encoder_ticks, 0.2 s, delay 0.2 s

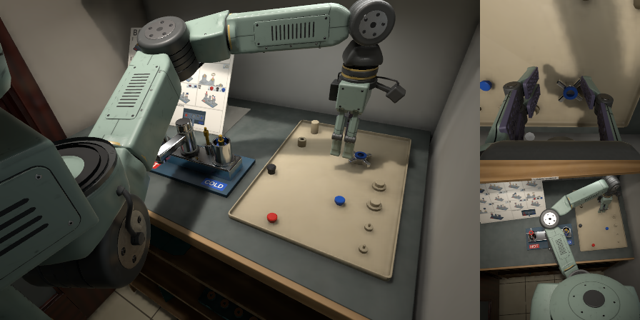R joints -34 111 86 95 68 92 20, 718 -145 62, -1 1 -100, 99 13 -1, 58. Torso joints 582. Base. Camera 190 -288 403, 61 53 -59, 61 -79 -9
1666,3315,3027,3127,2824,3099,2280,58,582,0,0,2048

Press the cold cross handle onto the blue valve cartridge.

1731,3311,3055,3069,2835,3089,2231,58,582,0,0,2048
